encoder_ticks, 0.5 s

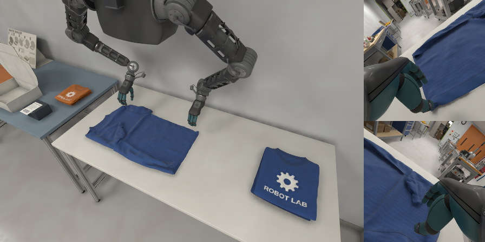R joints -20 47 -96 98 -68 -78 129, -46 -197 930, 7 1 -100, 100 -2 6, 50, tips 15 15 124, 21 79 125, 4 79 125, -13 80 122. L joints -28 48 -90 88 -74 -72 137, -101 248 901, 1 0 -100, -100 0 -1, 41, tips 15 -19 124, 21 -75 125, 4 -75 125, -12 -75 122. Torso joints 688. Base. Camera 725 602 1745, -64 -34 -69, -46 89 0
1824,2584,953,3167,1280,1161,3514,50,15,15,124,21,79,125,4,79,125,-13,80,122,1733,2592,1019,3052,1211,1231,3604,41,15,-19,124,21,-75,125,4,-75,125,-12,-75,122,688,0,0,2048

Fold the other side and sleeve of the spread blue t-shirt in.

1794,2566,919,3051,1257,1166,3620,50,15,15,124,21,80,125,4,79,125,-13,80,122,1744,2552,1024,2980,1208,1253,3633,41,15,-19,124,21,-75,125,4,-75,126,-12,-75,122,687,0,0,2048
